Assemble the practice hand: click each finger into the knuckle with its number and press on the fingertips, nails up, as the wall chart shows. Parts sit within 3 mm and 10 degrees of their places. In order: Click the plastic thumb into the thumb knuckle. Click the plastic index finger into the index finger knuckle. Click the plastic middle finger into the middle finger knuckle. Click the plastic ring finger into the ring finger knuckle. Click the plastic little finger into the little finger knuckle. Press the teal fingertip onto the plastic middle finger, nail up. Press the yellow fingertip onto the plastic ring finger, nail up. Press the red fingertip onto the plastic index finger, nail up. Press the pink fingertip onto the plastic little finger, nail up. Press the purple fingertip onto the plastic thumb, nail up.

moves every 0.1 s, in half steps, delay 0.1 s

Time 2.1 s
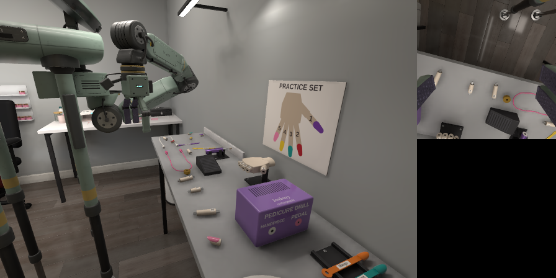C518 R449535388500600500440500580120e475501470

R526530507500504500460
R544550513500508500460
R558564517500512500460
R567574520500514500460e498536546
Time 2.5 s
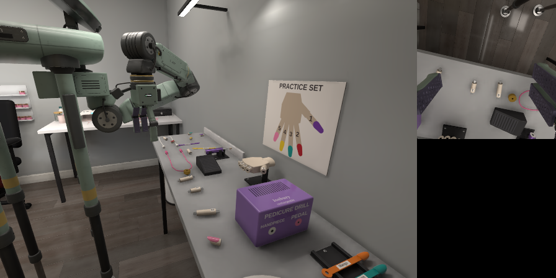C518 R457545390500600500445500584099e477510474

R569578521500516500460e492530547
R569578521501518498460e496538540
R570578520499518497460e491524537
R572580521499516497460e491524534
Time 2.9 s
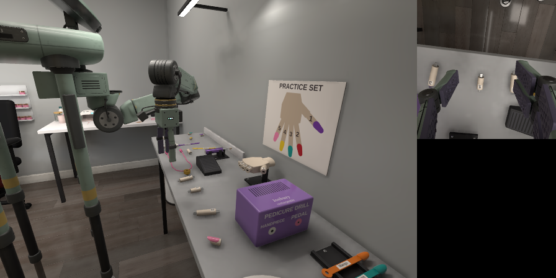C518 R474564395500600500457500590058e476516483

R566576519498514499468e497538528
R558574517500512500500
R545568514501510498500
R528552508
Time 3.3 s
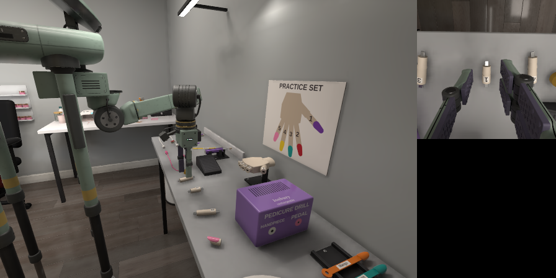C518 R485579398500600501465499594030e476524488

R512534503
R504514500
hold
R500500500
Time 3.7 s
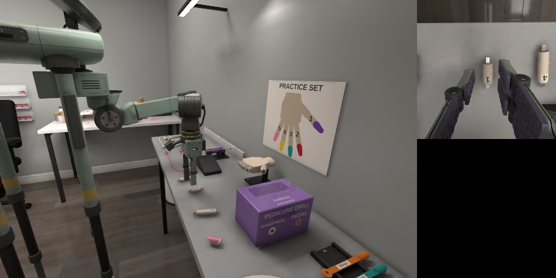C518 R486583399500600500465500594030e476527488

hold
R500502500500500500496
R502512504
R506524506
R504538505
R501546503500498500500
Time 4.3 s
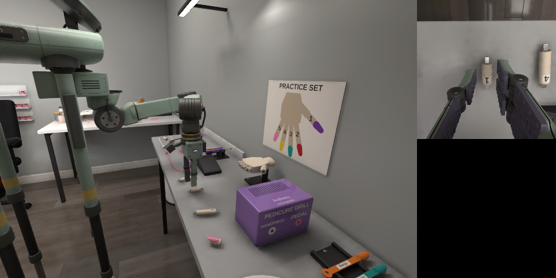C518 R487587399500600500465500594026e476529489

R499540502
R500526500
R500512500
hold
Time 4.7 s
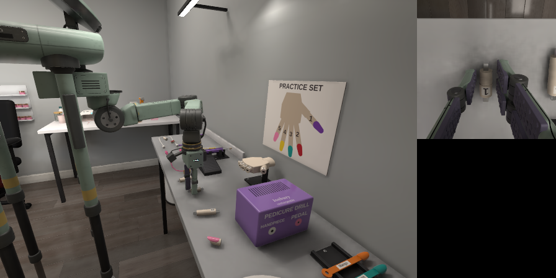C518 R487594400500600500464500593026e476532489

hold
R500500500500500500474
hold
hold
hold
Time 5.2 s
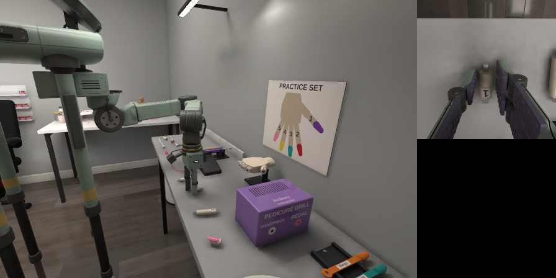C518 R487594400500600500464500593019e476532489

hold
hold
hold
hold
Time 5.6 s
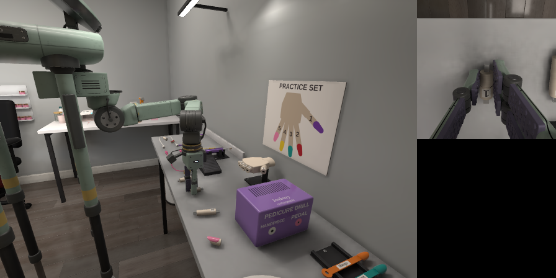C518 R487594400500600500464500593016e476532489

hold
hold
R503482499
R509464496500498500500
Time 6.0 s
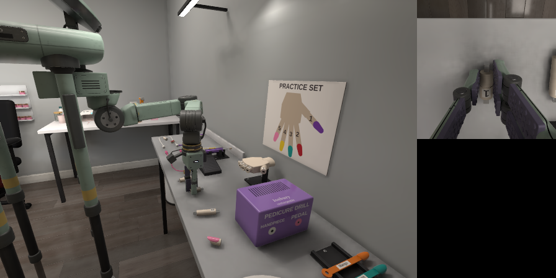C518 R487592400500600500464500593016e476531489

R532452487500490500500
R554452477500480500500
R575454469500464500500
R586458464498452499500
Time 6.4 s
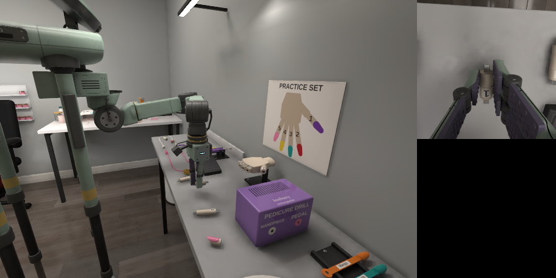C518 R498582395500600501450499587016e479526483

R591460462498448499500
R591464462501446498500
R594464462501446498500
R597466461499446497500
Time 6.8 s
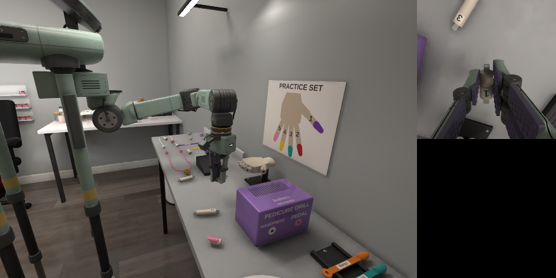C518 R515575388499600501424499565016e482521469

R596472470499446497500
R596480477501448498500
R588498491501460498500
R575514504500474496500
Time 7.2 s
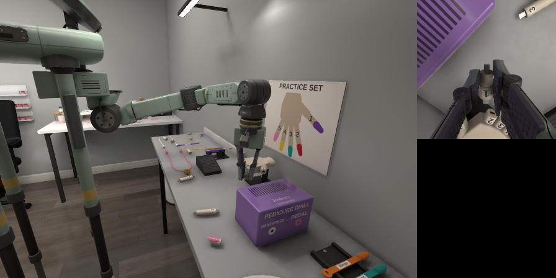C518 R535569382498600500405498531016e485520453

R553520514500486496500
R533520515
hold
R504504505
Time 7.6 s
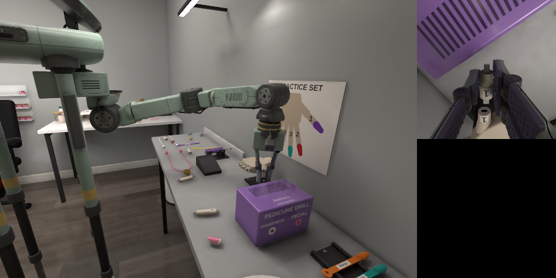C518 R545573384500600501403500523016e485522450

hold
hold
hold
R501502503499498502500
R502502508499496502500
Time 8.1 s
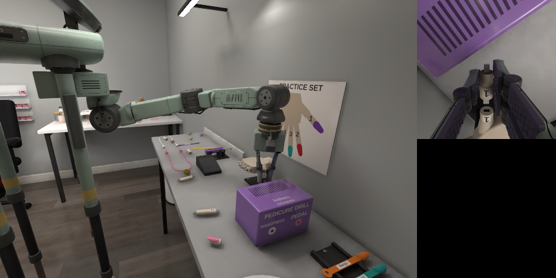C518 R545573384500600501403500523016e485522451

R503500511
R502500508
R502500508
R502500508
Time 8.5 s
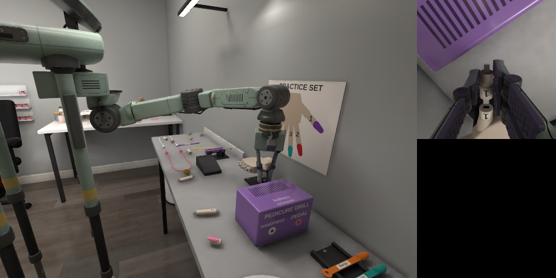C518 R546573386499600500402499521016e485522452

R503500511
R503500511
R503500511
R502500508
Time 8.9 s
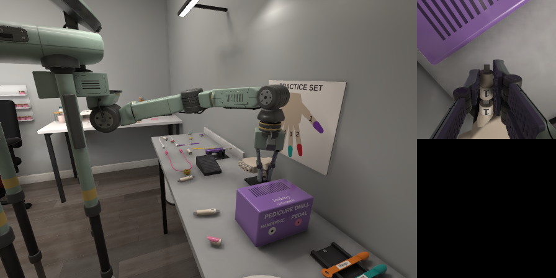C518 R547573389499600500402499521016e485522454

R503500511
R503500511
R502500508
R503500511
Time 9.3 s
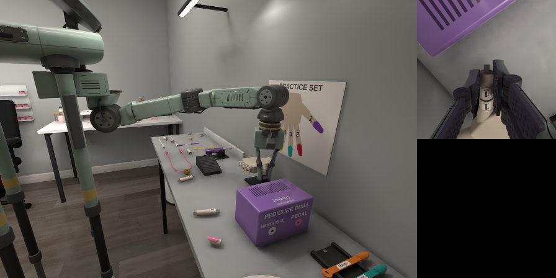C518 R547573390499600500402499521016e485522455

R503500514
R504500517
R506500520
R507500523
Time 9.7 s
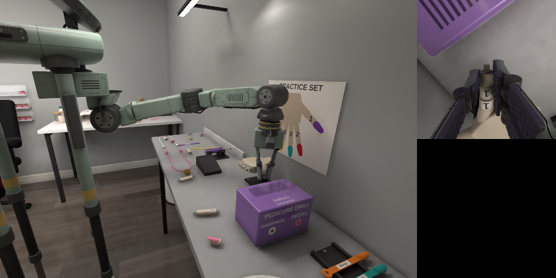C518 R547573390499600499402500522016e485522456

R508500529
R509500531
hold
hold
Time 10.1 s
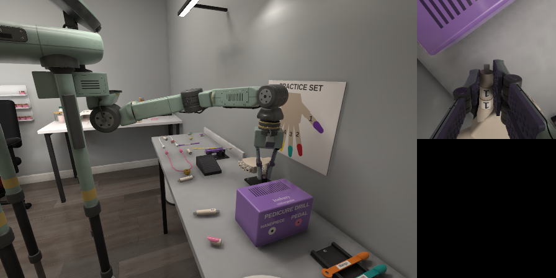C518 R547573391499600498403500522016e485522457

R506500513
R502500501506498499510
R503500499506498499505
hold
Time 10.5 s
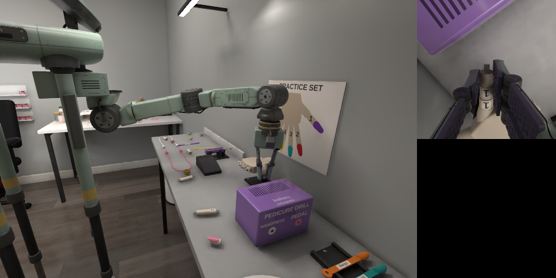C518 R547573391499600499402500521020e485522456

hold
R499498497
R499484494
R495468492
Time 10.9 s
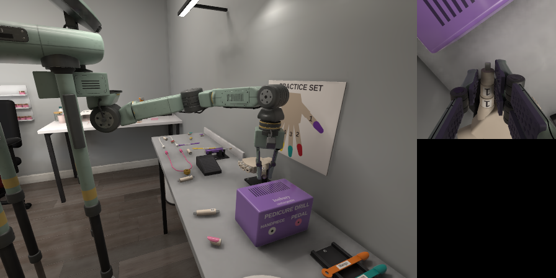C518 R547573391499600501402499521021e485521454

R486456501500494500500
R474456519500484500509
R459468552500464500500
R445482579500442500500
